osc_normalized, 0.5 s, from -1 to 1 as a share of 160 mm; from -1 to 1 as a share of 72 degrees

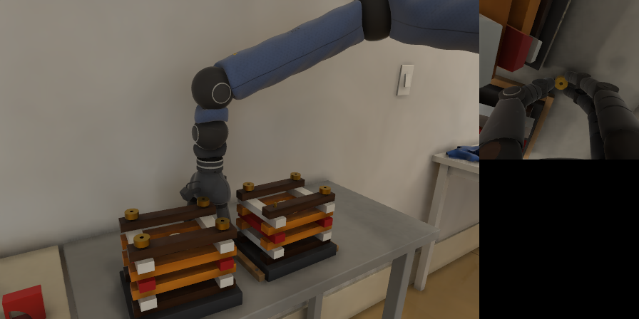R 777 -107 24, -1 3 -100, 100 2 -1, 15, tips 0 -19 177, 15 19 178, -15 19 178. Base. Camera 261 379 456, 63 -72 -31, -75 -66 2

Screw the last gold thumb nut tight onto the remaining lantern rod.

[-0.027, -0.010, 0.549, -0.004, 0.001, 0.103, 1.00, 0.000, 0.086, -0.042, 0.000, -0.068, -0.033, 0.000, -0.067, -0.028, 0.000, 0.000, 0.000]
